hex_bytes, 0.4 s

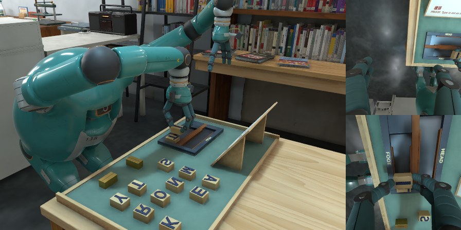R 24 435 939, 0 100 -1, 84 -1 -55, 35, tips 0 -27 145, 12 25 147, -12 25 146. L 185 269 1158, 0 100 0, -55 0 -83, 126, tips 0 75 145, 12 -74 147, -12 -74 147. Base. Camera 1242, 1 39 92, 100 -1 0

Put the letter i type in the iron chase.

80B7F784881680E801D72800800800800800800800800800800800800800800800000800800800800800800800800800800800800
